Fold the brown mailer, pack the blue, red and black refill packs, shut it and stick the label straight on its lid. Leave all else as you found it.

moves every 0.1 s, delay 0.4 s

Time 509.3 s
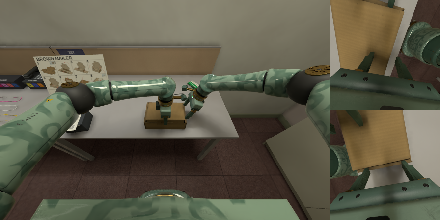C551 R535632353464593500500500600090e595544306 L506627337500600496500496400060e442558308 E500552

L500509500
hold
hold
R504500499 L500490502
R508488500501500498500 L498476503499500500500
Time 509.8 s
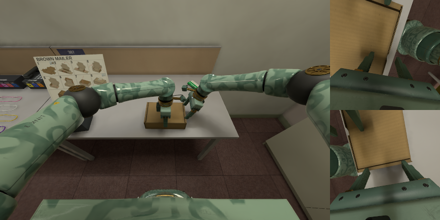C551 R535632353464593500500500600090e595544306 L506631335500599487500487401059e444561308 E500552

R508474504502500497500e506477498 L486469503504500500500
R504466509504500496500e500473500 L471475497509499501500
R491468521508501493500 L454487494514498501500
R482474532510502489500e471484510 L445497492518498502500
R481480531510502489500 L441501490519499502500
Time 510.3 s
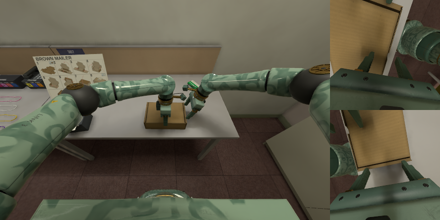C552 R536630352465594500500500600090e597542304 L505627335500599487500487401059e443558307 E500552

R485484524508502492500 L440500490519499502500
R493490513505501495500 L440500489519498502500
L440500489520498502500
R500500500501500500500 L440501489519498502500
L440500489519498502500
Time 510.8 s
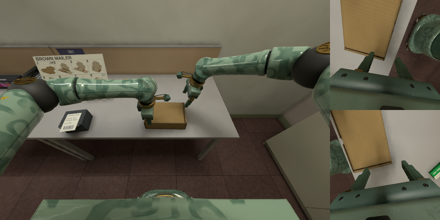C551 R532615364479597513501487599090e588532308 L483620332498599513502513401059e416552303 E500552

L440499489520498502500
L440498489520498502500
L440498489520498502500
L440498489520498502500
L439497489520498502500
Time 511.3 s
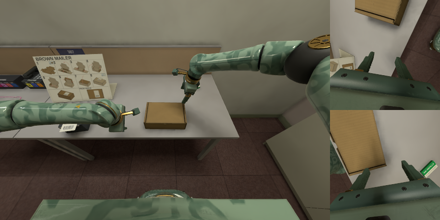C551 R530613367483597518502482598090e584530309 L451620327494588546504547412059e387553282 E500552

L440496489520499502500
L440496489521499502500
L440496488521498502500
L441496487521498502500
L444495487520499502500
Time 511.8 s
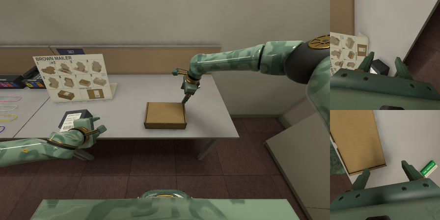C551 R530613368482597518502482598090e584530309 L420619321490567574506574434059e369549249 E500552

L451496489517499502500
L462496492513499501500
L479497496508500500500
L494499498503500500500
L500499500
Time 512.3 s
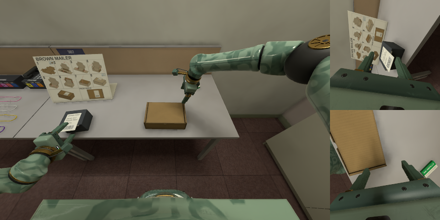C551 R530613368482597518502482598090e584530309 L389617314485536592505593464059e367541231 E500552

hold
L500501500500500500470
L500511501
L499520503
L499523506
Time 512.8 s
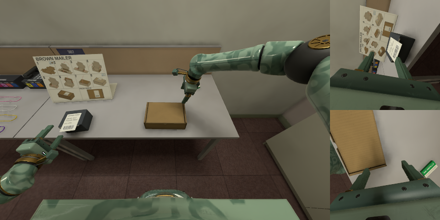C551 R530613368482597518502482598090e584530309 L379617312485524596504597476059e367540230 E500552

L498522508
L498515511500499500500
L498509513
L498505514
L498503513
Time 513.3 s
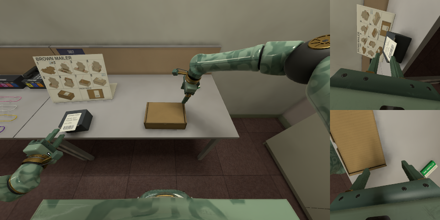C551 R530613368483597518502482598090e584530309 L378623313485524596504597476029e367545235 E500552

L499501509
hold
hold
hold
L500500499500500500470
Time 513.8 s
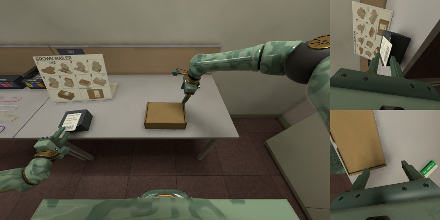C551 R530613368483597518502482598090e584530309 L377629320484524596504597476029e368550241 E500552

hold
hold
hold
hold
hold
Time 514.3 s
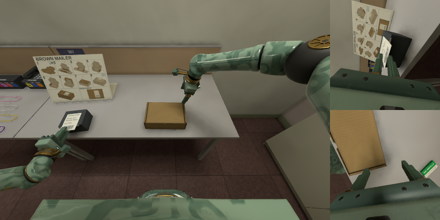C551 R530613368482597518502482598090e584530309 L377629321484524596504597476001e368551241 E500552

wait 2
L500498500498500500500
L499494501495500500500
L499490502493500499500
L499488503491500499500
L499484504491499499500
L499480506491499498500
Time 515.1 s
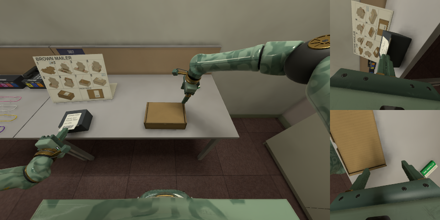C551 R530613368483597518502482598090e584530309 L377629321484525596504597475000e368550241 E500552

L499475507494500499500
L499468509
L499465508501500500500
L500463505504500500500
L500471502504500500500
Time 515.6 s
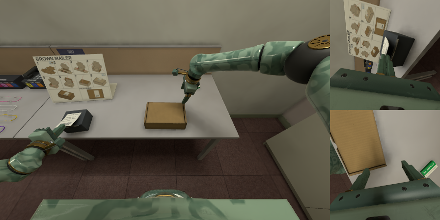C551 R530613368483597518502482598090e584530309 L376622323485540591506592461000e367542233 E500552

L500485500503500500500
hold
hold
L515494506500501500500
L531488513499502500500
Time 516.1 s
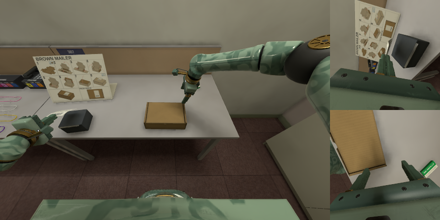C551 R530613368482597518502482598090e584530309 L376605326485539591506592462000e367535225 E500552

L547485518499503500500
L555485519499503500500
L559488518499503500500
L561491516499503500500
L563494514500503500500
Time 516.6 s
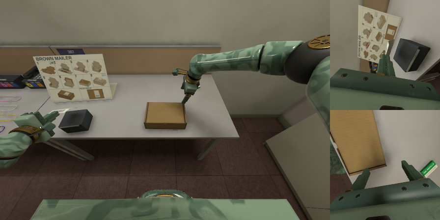C551 R530613368483597518502482598090e584530309 L382602329486538592506593463000e367536227 E500552

L562496513500502500500e511525549
L562499512499502500500e517525554
L563501511499503500500e523525555
L563504508
L563504507500502500500
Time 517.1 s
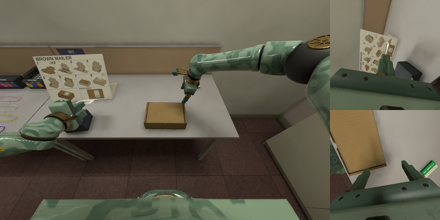C551 R530613368483597518502482598090e584530309 L413596338491539592504592461000e368546243 E500552

L563506507500502500500
L563508507499502500500e546530543
L563509505499502500500e550528538
L563510504500502500500e553527531
L563512503500502500500e555526525
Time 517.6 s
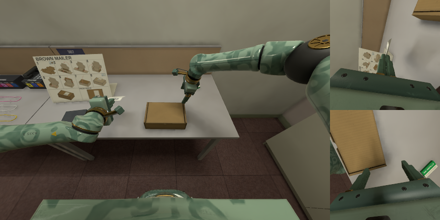C551 R530613368483597518502482598090e584530309 L445598343494540591502592460000e381561271 E500552

L562513502499503500500e556522520
L562515501e556520515
L560515501500502500500e555516511
L552514500500502499500e547511507
L540512499
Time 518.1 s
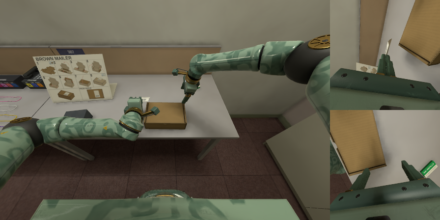C551 R530613368483597518502482598090e584530309 L478603347497541591501591459000e407576290 E500552

L522507500500502500500
hold
hold
hold
hold
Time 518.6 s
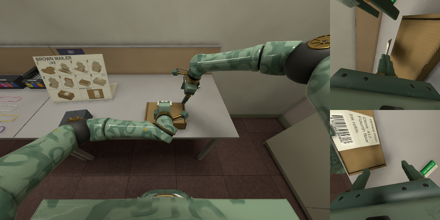C551 R530613368482597518502482598090e584530309 L506610348500542591500591458000e434584295 E500552

hold
R489503499500500500460 L500506496
R478506498500500500460 L500512494
R472507497500500500460 L500514493
R472507497500500500479 L500512493
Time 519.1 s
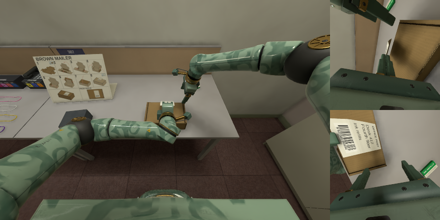C551 R530613368482597518502482598090e584530309 L508611348501542591499591458000e435583295 E500552

R472507496 L500511492
R473507497500501500500 L500510493499500500500
R473506497e476504502 L500511493
R475506498 L500511493498500500500
R485503498 L500511493497500500500e500502499
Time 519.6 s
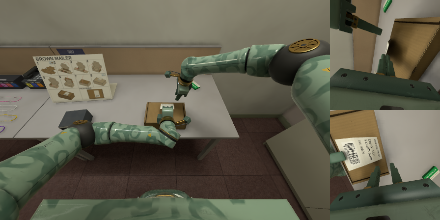C551 R520616367482597517502483598028e576533310 L508616345501542591499591458000e435586293 E500552

L500511494497500500500e500501499
L500511496496500500500e500501499
L500511496495500500500e500501499
R500500500 L499506498496500500500
L500502499
